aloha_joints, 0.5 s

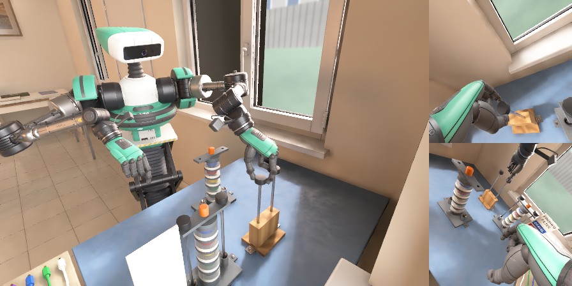R joints 75 53 -65 125 64 -70 29, 453 -74 214, 1 0 -100, 76 64 1, 49, tips 15 3 124, 15 90 125, 6 44 75, -10 40 66, -22 39 59. L joints 105 34 -96 71 61 -82 79, 673 238 250, 0 -1 -100, -77 -64 1, 13, tips 15 -27 124, 16 -68 125, 6 -44 63, -10 -41 57, -21 -41 52. Torso joints 246. Base. Camera 1095 -56 583, -85 33 -41, 38 92 -5
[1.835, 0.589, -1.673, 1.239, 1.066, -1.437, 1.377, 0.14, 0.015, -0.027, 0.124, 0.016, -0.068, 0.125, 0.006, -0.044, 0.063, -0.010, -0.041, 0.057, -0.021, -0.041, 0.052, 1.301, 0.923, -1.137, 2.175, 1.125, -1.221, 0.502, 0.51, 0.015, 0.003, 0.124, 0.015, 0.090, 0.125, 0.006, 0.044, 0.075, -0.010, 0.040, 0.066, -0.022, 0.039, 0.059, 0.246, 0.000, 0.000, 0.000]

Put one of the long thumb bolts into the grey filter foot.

[1.897, 0.572, -1.634, 1.205, 1.097, -1.504, 1.317, 0.00, 0.017, -0.049, 0.117, 0.018, -0.047, 0.118, 0.006, -0.044, 0.063, -0.011, -0.042, 0.057, -0.021, -0.041, 0.051, 1.300, 0.925, -1.137, 2.176, 1.124, -1.220, 0.503, 0.51, 0.015, 0.003, 0.124, 0.015, 0.090, 0.125, 0.006, 0.044, 0.075, -0.010, 0.040, 0.065, -0.021, 0.039, 0.059, 0.246, 0.000, 0.000, 0.000]
